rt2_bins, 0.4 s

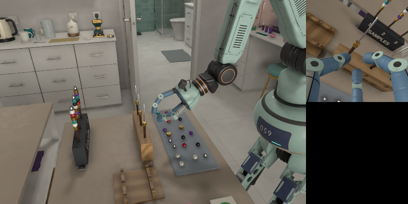R 489 -127 145, 84 -19 -50, -22 -98 1, 23, tips 0 -20 147, 17 10 147, -17 10 147. Base. Camera 816 456 562, -41 -78 -48, -88 48 -3

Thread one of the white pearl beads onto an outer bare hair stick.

0 125 129 132 130 136 128 214 128 128 128 128 128 128 128 128 128 128 128 128
